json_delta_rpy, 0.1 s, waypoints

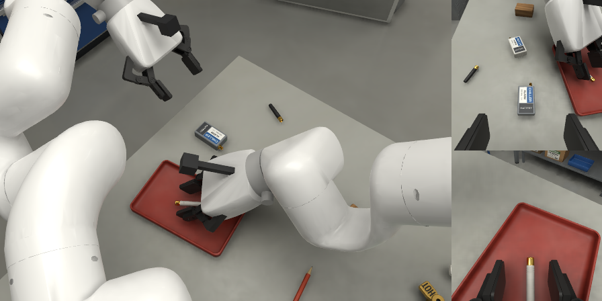R 438 282 874, 3 76 -64, 100 -5 0, 45. L 638 309 971, -48 -59 -65, -78 63 0, 75. Camera 101 216 1559, 54 1 -84, 0 -100 -1

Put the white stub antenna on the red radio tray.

{"right": {"position": {"x": -0.4, "y": -2.4, "z": 18.6}, "rotation": {"roll": -0.5, "pitch": -0.6, "yaw": -0.1}}, "left": {"position": {"x": 0.3, "y": -0.7, "z": 0.0}, "rotation": {"roll": 0.0, "pitch": 0.2, "yaw": -0.1}, "grip": 0.83}}
